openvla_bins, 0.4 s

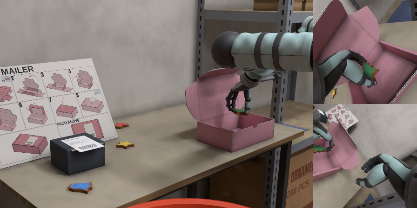R 431 -134 1527, -23 94 24, -90 -30 32, 29, tips 13 18 104, 18 60 105, 3 60 105. L 284 19 1413, -1 97 24, 52 21 -82, 55, tips 13 -6 105, 18 -73 105, 3 -74 105. Base. Camera 471, 1 -97 -25

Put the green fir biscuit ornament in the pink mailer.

128 128 128 128 128 128 92 128 128 128 128 128 128 128 128 128 170 153 164 128 127 128 126 128 128 128 128 128 128 128 128 128 128 128 128
